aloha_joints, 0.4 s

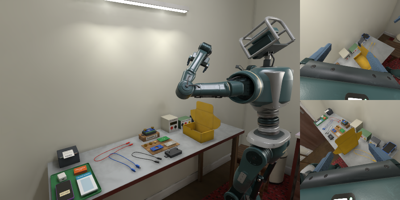R joints 20 62 8 142 -83 74 3, 352 -177 415, 44 69 -57, 82 -57 -5, 110. L joints 85 62 -29 129 -88 87 3, 395 191 575, 70 -47 -54, -71 -56 -43, 110. Torso joints 495. Base. Camera -410 1132 629, 81 -54 -23, -56 -83 -4
[1.483, 1.074, -0.506, 2.245, -1.533, 1.527, 0.053, 1.00, 0.353, 1.084, 0.146, 2.476, -1.453, 1.294, 0.057, 1.00, 0.495, 0.000, 0.000, 0.000]

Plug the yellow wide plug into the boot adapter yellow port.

[1.482, 1.078, -0.504, 2.246, -1.531, 1.526, 0.052, 1.00, 0.357, 1.085, 0.143, 2.478, -1.453, 1.293, 0.061, 1.00, 0.495, 0.025, -0.044, -0.039]
